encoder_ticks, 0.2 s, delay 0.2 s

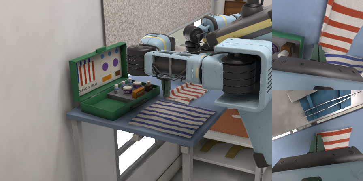R joints 113 60 -96 114 -94 84 -32, 449 -298 19, -1 0 -100, -100 7 1, 2. L joints 113 0 -96 81 90 -83 -13, 467 -77 22, -1 -1 -100, -100 7 1, 2. Torso joints 423. Base. Camera -302 1310 668, 51 -78 -37, -84 -54 -4
3332,2736,954,3349,981,3001,1688,2,3338,2049,956,2971,3071,1103,1899,2,423,0,0,2048

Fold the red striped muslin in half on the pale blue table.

3330,2732,955,3341,979,2999,1685,0,3337,2048,955,2965,3070,1104,1894,1,423,0,0,2048
